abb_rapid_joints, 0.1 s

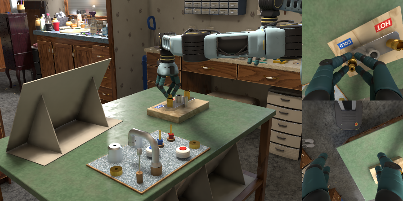R joints 102 7 -82 101 103 -97 5, 343 61 1085, 0 0 -100, 0 100 0, 112, tips 19 -66 131, 19 66 131, -19 66 131, -19 -66 131. L joints 84 54 -87 69 -93 86 -76, 556 388 941, 0 0 -100, -3 -100 0, 3, tips 19 11 130, 19 -8 129, -19 -16 131, -19 14 131. Torso joints 716. Base. Camera -618 1008 1356, 86 -40 -32, -43 -90 -3
T_ROB_R: MoveAbsJ [101.5,7.3,-82.0,100.8,103.1,-97.0,5.1], vmax, fine, tool0;
T_ROB_R: g_MoveTo 111.7;
T_ROB_R: Set_thumb [18.6,-65.8,131.2];
T_ROB_R: Set_index [18.6,65.7,131.2];
T_ROB_R: Set_middle [-18.6,65.7,131.2];
T_ROB_R: Set_ring [-18.6,-65.7,131.2];
T_ROB_L: MoveAbsJ [83.7,53.8,-87.5,69.5,-92.8,86.2,-75.8], vmax, fine, tool0;
T_ROB_L: g_MoveTo 3.2;
T_ROB_L: Set_thumb [18.5,11.0,129.5];
T_ROB_L: Set_index [18.6,-8.3,128.9];
T_ROB_L: Set_middle [-18.6,-16.2,130.7];
T_ROB_L: Set_ring [-18.6,13.6,130.7];
Set_torso [715.9];
Set_base [0.0,0.0,0.0];

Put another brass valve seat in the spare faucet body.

T_ROB_L: MoveAbsJ [83.4,53.7,-87.5,69.3,-92.8,85.9,-75.9], vmax, fine, tool0;
T_ROB_L: g_MoveTo 0.5;
T_ROB_L: Set_thumb [18.5,6.0,127.5];
T_ROB_L: Set_index [18.6,-1.3,125.9];
T_ROB_L: Set_middle [-18.6,-3.2,125.7];
T_ROB_L: Set_ring [-18.6,1.6,125.7];
Set_base [-0.2,0.1,0.0];
